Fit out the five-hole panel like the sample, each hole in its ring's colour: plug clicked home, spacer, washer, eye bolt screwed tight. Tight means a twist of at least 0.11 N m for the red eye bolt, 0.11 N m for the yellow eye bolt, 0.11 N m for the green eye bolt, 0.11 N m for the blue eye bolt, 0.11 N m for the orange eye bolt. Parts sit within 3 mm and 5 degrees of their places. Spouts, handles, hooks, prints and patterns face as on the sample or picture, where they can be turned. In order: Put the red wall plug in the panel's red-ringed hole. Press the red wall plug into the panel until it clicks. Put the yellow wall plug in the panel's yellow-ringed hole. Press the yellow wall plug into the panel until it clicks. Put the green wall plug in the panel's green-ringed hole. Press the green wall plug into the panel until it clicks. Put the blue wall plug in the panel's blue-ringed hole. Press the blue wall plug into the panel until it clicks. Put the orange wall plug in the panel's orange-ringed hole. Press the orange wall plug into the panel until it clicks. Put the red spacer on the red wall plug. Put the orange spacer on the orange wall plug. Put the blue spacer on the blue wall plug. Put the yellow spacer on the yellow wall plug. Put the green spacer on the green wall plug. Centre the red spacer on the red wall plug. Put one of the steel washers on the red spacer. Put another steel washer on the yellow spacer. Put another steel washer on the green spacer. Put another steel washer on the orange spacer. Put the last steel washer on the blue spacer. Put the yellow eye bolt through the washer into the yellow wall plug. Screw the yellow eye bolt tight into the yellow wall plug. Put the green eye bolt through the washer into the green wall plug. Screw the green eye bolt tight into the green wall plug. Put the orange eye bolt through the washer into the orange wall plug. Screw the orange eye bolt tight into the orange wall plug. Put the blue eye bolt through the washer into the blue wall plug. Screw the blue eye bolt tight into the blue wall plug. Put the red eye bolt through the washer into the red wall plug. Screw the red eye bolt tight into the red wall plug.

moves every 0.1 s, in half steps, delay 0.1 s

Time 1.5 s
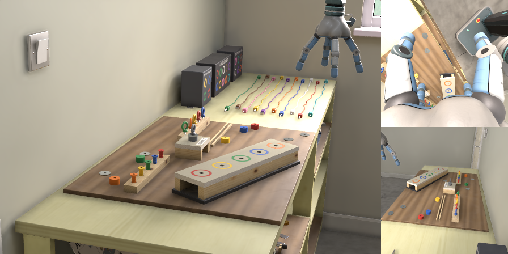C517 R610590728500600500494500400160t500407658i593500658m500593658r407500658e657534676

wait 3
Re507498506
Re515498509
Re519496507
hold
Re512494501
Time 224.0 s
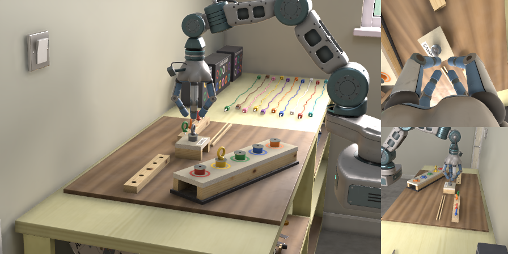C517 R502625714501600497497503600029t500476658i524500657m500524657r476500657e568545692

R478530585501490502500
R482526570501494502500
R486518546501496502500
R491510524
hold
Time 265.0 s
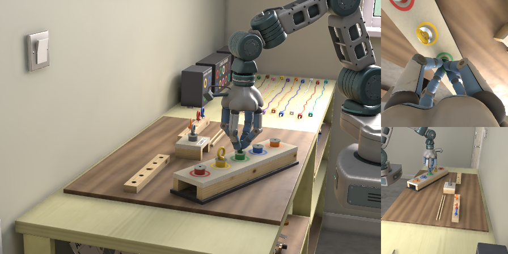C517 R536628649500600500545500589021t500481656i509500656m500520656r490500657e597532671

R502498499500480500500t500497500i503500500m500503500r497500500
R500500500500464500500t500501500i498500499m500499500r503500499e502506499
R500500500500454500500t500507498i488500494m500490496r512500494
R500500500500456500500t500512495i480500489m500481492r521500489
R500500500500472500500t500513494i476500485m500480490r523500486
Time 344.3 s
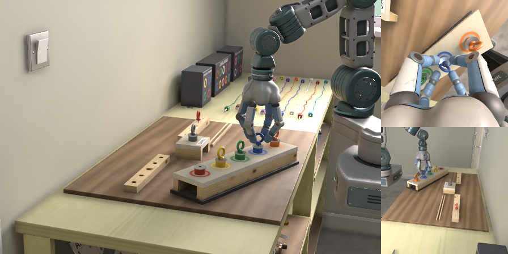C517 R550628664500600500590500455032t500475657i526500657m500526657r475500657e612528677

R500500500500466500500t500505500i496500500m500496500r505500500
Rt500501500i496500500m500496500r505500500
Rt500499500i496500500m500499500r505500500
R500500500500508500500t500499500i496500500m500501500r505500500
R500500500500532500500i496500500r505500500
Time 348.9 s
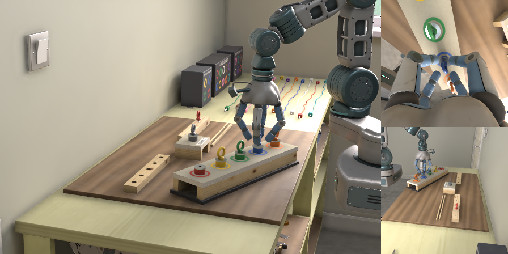C517 R550628664500600500504500600040t500471657i527500657m500530657r472500657e612527677

R500500500500388500500m500498500
R500500500500388500500
R500500500500390500500
R500500500500390500500
R500500500500388500500
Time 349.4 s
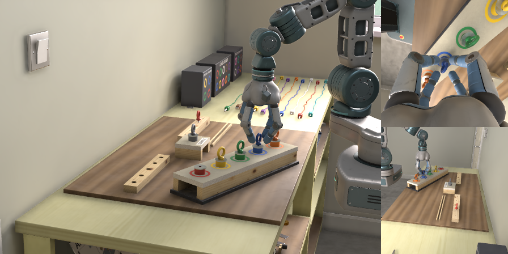C517 R550628664500600500416500554037t500472657i528500657m500528657r472500657e612527677

R500500500500388500500
R500500500502388499500
R500500500502388499500
R500500500500388500500
R500498500500390500500
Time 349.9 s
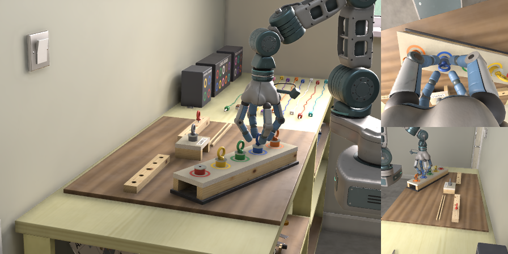C517 R550628664500600500411500454037t500472657i528500657m500528657r472500657e612527677

R500498500500390500500
R500500500500388500500
R500500500500388500500
R500500500500388500500
R500500500500388500500
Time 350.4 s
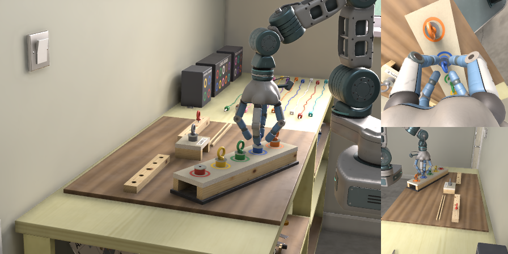C517 R550628664500600499494499400037t500472657i528500657m500528657r472500657e611527677

R500500500501390502500
R500500500501390502500
R502500499502394499500t500505500i496500500m500496500r504500500
R500500500502422499500
R500500500500456500500t500505500m500495500
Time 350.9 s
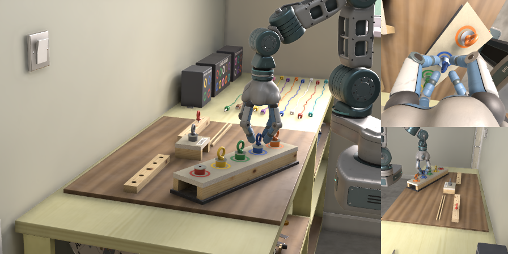C517 R550628664500600500577500436031t500476658i525500657m500526657r474500657e611527677

R500500500500482500500t500505500i496500500m500495500r504500500
Rt500505500i496500500m500495500r504500500
R500500500500502500500t500505500i496500500m500495500
R500500500500506500500t500505500i501500500m500495500r499500500
R500500500500518500500t500505500m500495500
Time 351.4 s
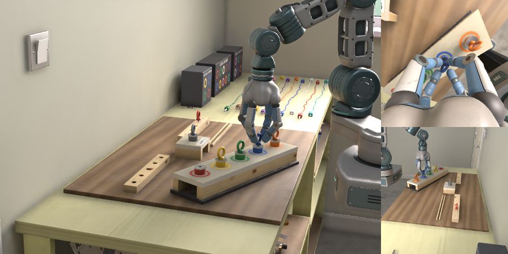C517 R550628664500600500581500442018t500483658i523500658m500519657r476500658e611527677

R500500500500536500500t500505500m500495500
R500500500500566500500t500505500m500495500
R500500500500594500500t500505500m500495500
R500500500500608500500t500505500m500495500
R500500500500612500500t500501499m500499500
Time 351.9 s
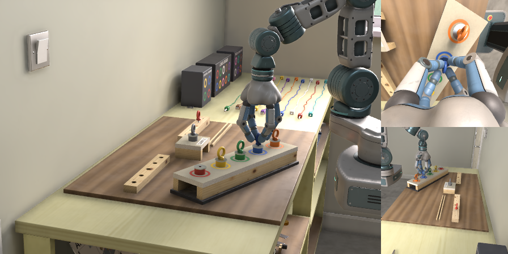C517 R550628664500600500527500404006t500489658i524500657m500513658r475500657e611527677

R500502500500612500500t500504497i495500498m500495497r505500498
R500502500500612500500t500506496i490500496m500491494r510500496
R500500500500612500500t500509495i488500495m500488493r512500495e501502506
R499498498500612500500t500507496m500490494
R502498499500612500500
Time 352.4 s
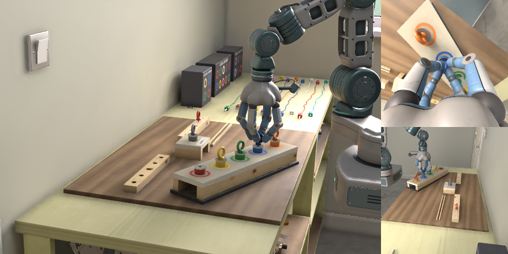C517 R550628664500600500430500428000t500491656i520500656m500510656r480500656e611528677

R499498498500612500500
R500498500500612500500
R500498500498610501500
R500498500500612500500
R500498500500612500500
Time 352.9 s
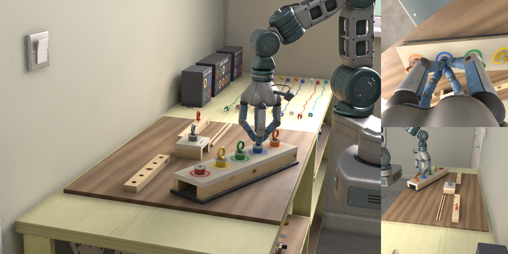C517 R550628664500600500406500534000t500491656i520500656m500510656r480500656e611527677

R500498500500612500500
R500498500500612500500
R500498500500612500500
R499498498500612500500
R500498500500612500500
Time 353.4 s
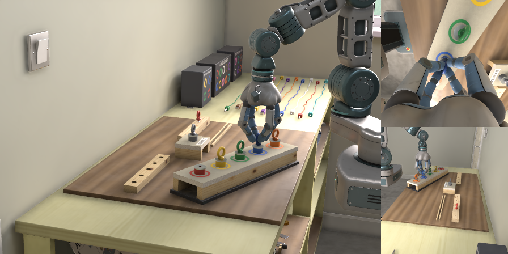C517 R550628664500600500472500596000t500491656i520500656m500510656r480500656e611527677

R498498501500610500500
R500498500500610500500
R500498500500612500500
R500498500502612499500
R498498501502606499500
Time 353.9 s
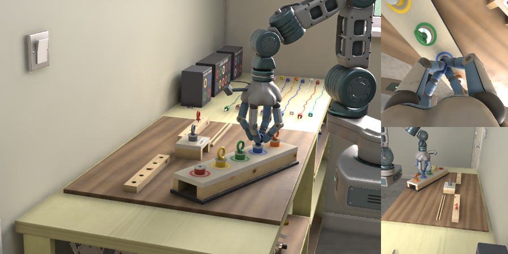C517 R550628664500600500575500566000t500491656i520500656m500510656r480500656e611527676

R500498500500582500500
R500498500500552500500
R500498500500524500500e501502506
Rt500505498i493500497m500493496r506500497
Rt500503499i495500498m500495497r504500498
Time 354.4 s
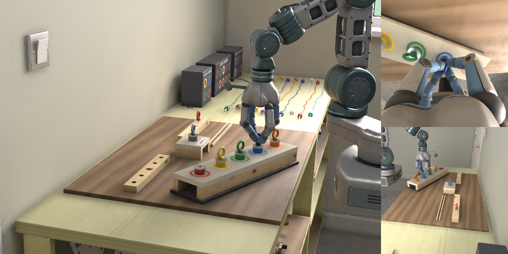C517 R550628664500600500593500538000t500491656i520500656m500510656r480500656e611527676

hold
hold
Rm500494497
R501496502
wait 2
R501496502500498500500t500504498r505500498
R501496502500492500500t500499499i497500498m500499498r502500499
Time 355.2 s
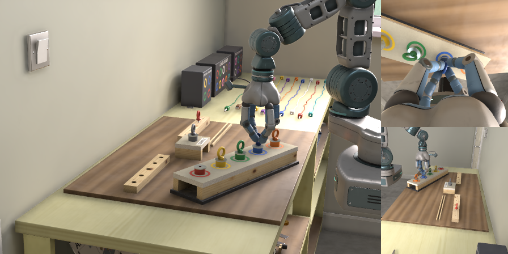C517 R550628664500600500592500539001t500491657i520500656m500511656r479500656e611527677

R501498502500470500500t500489500i503500500m500509500r497500500
R501498502500444500500t500482500i507500501m500516501r493500501
R500498500500416500500t500482501i508500502m500517502r493500502
R500498500500398500500t500489501m500511502r494500502
R500500500500390500500t500496501i503500501m500505501r498500501
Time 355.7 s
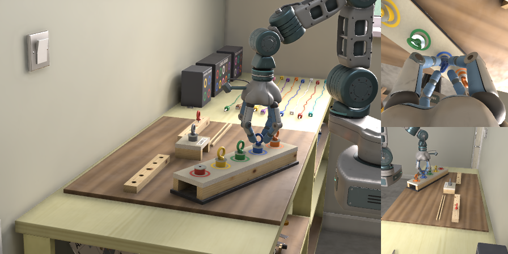C517 R550628664500600500555500584036t500472657i527500657m500526657r472500658e612527677

R502500499500388500500
R502500499500388500500
R500500500500388500500t500501500
R500500500500390500500
R500500500500390500500
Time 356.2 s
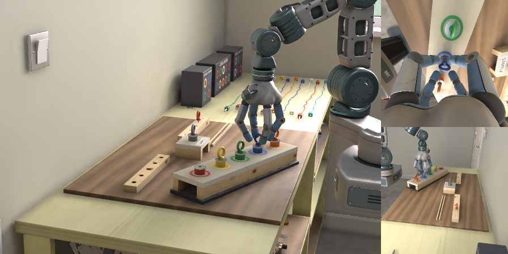C517 R550628664500600500456500590037t500472658i528500658m500528658r472500658e612527677

R500500500500388500500
R500500500500388500500
R500500500500388500500
R500500500500388500500
R498500501500390500500
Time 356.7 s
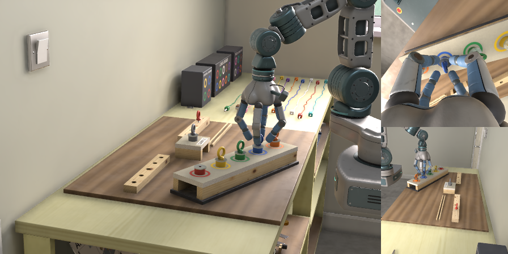C517 R550628664500600500400500496036t500472658i528500658m500528658r472500658e612527677

R498500501500390500500
R500500500500388500500
R502498499500388500500
R499498498500388500500
R499500498501388502500
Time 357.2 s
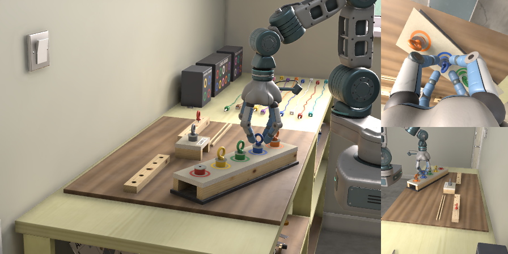C517 R550628664500600499444500417036t500472658i528500658m500528658r472500658e612527677

R500500500501388502500
R500500500502390499500
R500500500502390499500
R500500500500388500500
R503500501500388500500
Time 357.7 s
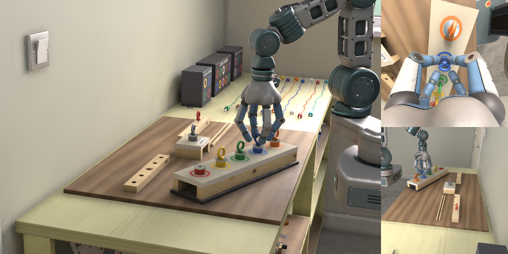C517 R550628664500600500543500410036t500472658i528500658m500528658r472500658e611527677

R500500500500390500500
R500500500500390500500
R500500500500392500500t500506500i494500500m500495500r506500500
R500500500500406500500
R500500500500428500500t500506500m500494500r506500500
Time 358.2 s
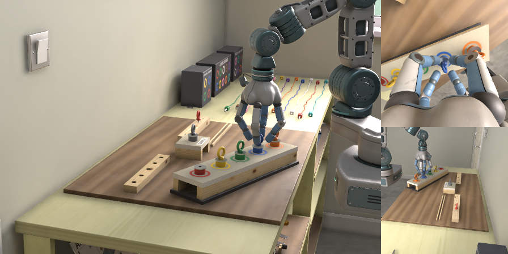C517 R550628664500600500599500486030t500476658i525500658m500525658r475500658e611527677

R500500500500460500500t500506500i494500500m500494500r506500500
Rt500506500i494500500m500494500r506500500
R500500500498502501500t500506500i494500500m500494500r506500500
R500500500498510501500t500501500i494500500m500494500r506500500
R501500502500530500500i494500499m500499499r506500499
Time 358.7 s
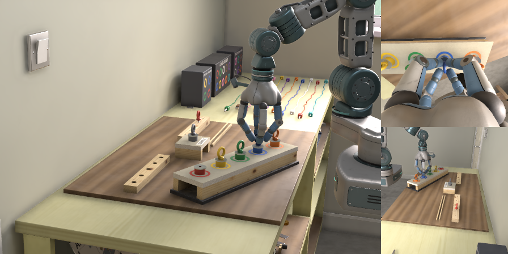C517 R550628664500600499600500501017t500482658i517500658m500518658r483500658e612527677

R500500500502556499500i494500499m500500499r506500499
R500500500500584500500i494500499r501500499
R500500500500602500500t500504498i497500498m500494498r504500498
R500500500500610500500t500508496i493500496m500488495r507500496
R500500500500612500500t500510495i490500494m500484493r513500494
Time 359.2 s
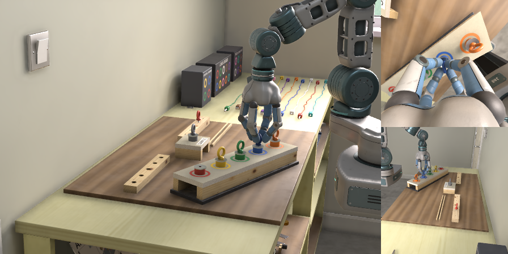C517 R550628664500600500572500430017t500482658i513500657m500518658r486500658e612527677

R500500500500612500500i489500494r513500494
R500500500500612500500t500509496r512500494
R500498500500612500500m500487494r511500494e501502506
R500498500500612500500
R501498502500612500500
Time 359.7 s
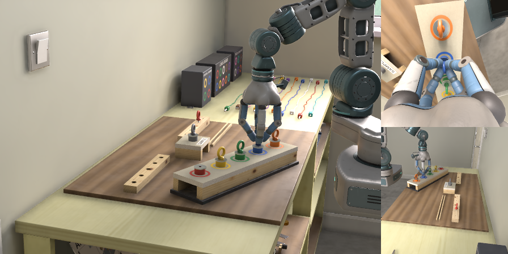C517 R550628664499600500476500403015t500483657i513500657m500517658r487500657e612528677

R498500501499612498500
R500498500500612500500
R501498502500612500500
R500500500500612500500
R501498502500612500500
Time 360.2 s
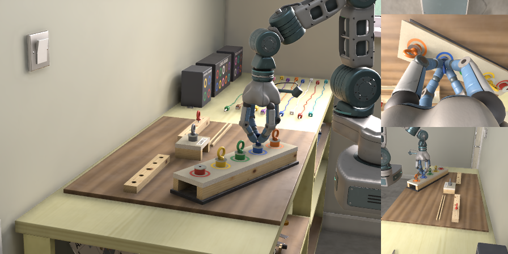C517 R550628664500600500404500472015t500483657i513500657m500517658r487500657e611527677

R501498502500610500500
R501500502500612500500
R501500502500612500500
R501498502500612500500
R501498502500612500500
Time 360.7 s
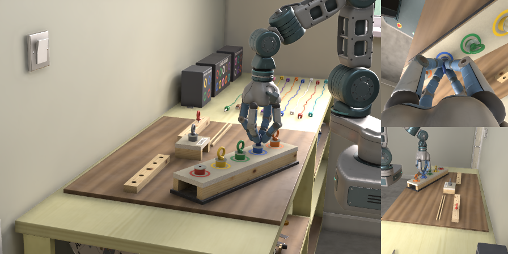C517 R550628664500600500435500576015t500483657i513500657m500517658r487500657e611527677

R501500502500612500500
R501500502500612500500
R501498502500612500500
R501498502500612500500
R503500501500612500500e503502505
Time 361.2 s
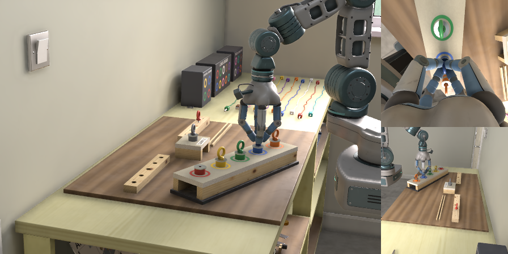C517 R550628664500600500522500597015t500483657i513500657m500517658r487500657e611527676

R503500501500612500500
R503498501500608500500
R500500500500592500500
R503498501500572500500i489501494m500486493r510501495
R503498501500542500500
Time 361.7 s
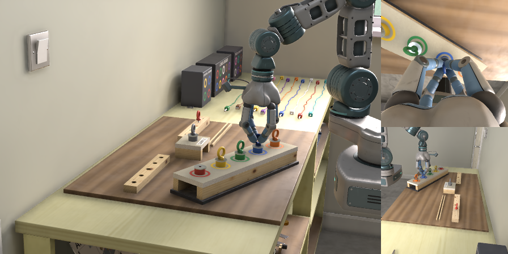C517 R550628664500600500592500540014t500483657i512500657m500516658r487500657e611527677

hold
hold
hold
R500498500500496500500t500504498i495500497m500493496r505500497
R502498499500490500500t500499500i501500500m500501500r500500499
R502498499500462500500t500498500i502500500m500502500r498500500
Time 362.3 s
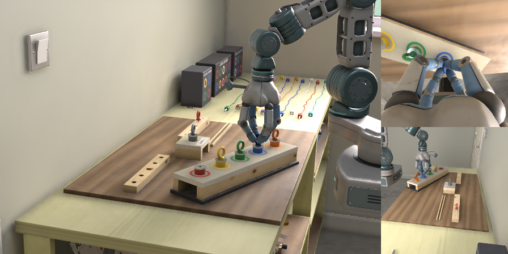C517 R550628664500600500592500539015t500483657i513500657m500517658r487500657e611527677

R500500500500432500500t500496500i504500500m500504500r496500500
R500500500500408500500t500490500i512500500m500510500r487500500
R500500500500396500500t500489500i515500500m500511500r485500500
R500500500500390500500t500494500i515500499m500508500r485500499
R500500500500388500500i506500500m500503500r494500500
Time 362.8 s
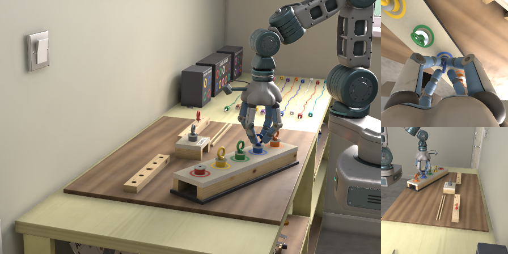C517 R550628664500600500542500591036t500472658i525500657m500527658r474500657e611527677

R500500500500388500500i501500500r499500500
R500500500500388500500r503500501
R500500500500388500500r502500500
R500500500500388500500i499500500
R500500500500390500500r501500500
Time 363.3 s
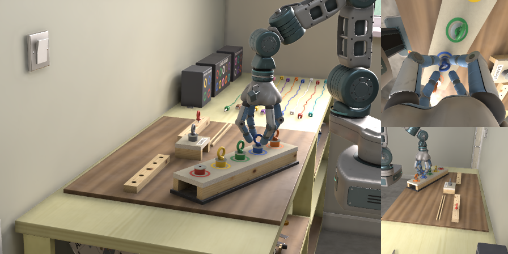C517 R550628664500600500442500581037t500472657i529500657m500528658r471500658e611527677

R500498500500390500500
R500498500500388500500
R500500500500388500500
R500500500500388500500
R500500500500390500500
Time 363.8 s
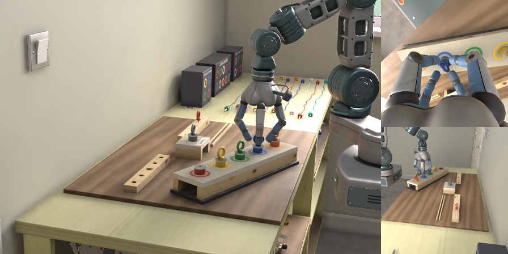C517 R550628664500600500400500491037t500472657i528500657m500528658r472500658e611527677

R500500500500390500500
R500500500500388500500
R500500500500388500500
R500500500500388500500
R500500500500388500500
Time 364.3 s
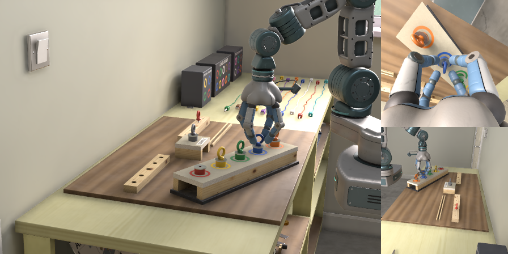C517 R550628664500600500457500410037t500472657i528500657m500528658r472500658e611527677

R500500500501388502500
R500500500501390502500
R500500500500390500500
R500500500500388500500
R500500500500390500500t500505500i496500501m500494500r505500500
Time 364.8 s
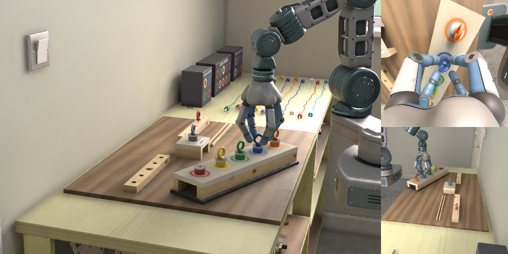C517 R550628664500600500556500417037t500472657i528500657m500528658r472500658e611527677

R500500500500402500500
R500500500500418500500t500505500i496500500m500494500r505500500
R500500500501452502500t500505500i494500500m500494500r506500500
Rt500505500i494500500m500494500r505500500
R500500500500500500500t500501500m500499499r505500500
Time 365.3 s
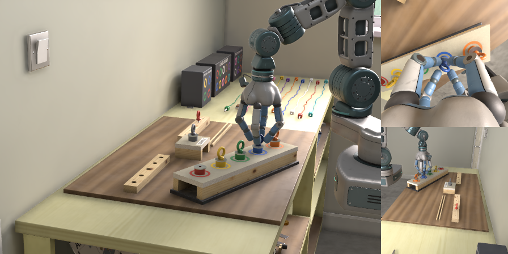C517 R550628664500600500596500473025t500478658i523500658m500522658r479500658e612527677

R500500500500508500500i494500500r506500500
R500500500500530500500t500499499i494500500r506500500
R500500500500556500500i494500499r506500499
R500500500500582500500i494500500r506500500
R500500500500602500500i494500500r505500500
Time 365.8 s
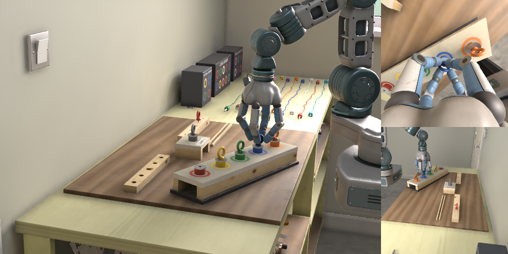C517 R550628664500600500584500445025t500478657i515500658m500522657r486500658e612527677

R500500500500610500500t500501500i498500499m500498500r502500499
R501500502499612498500t500504499i494500496m500494498r506500496
R500500500499612498500t500507497i490500493m500489495r510500493
R500500500500612500500t500507496i489500493m500489494r512500492e500504504
R501500502500612500500t500505497r511500494
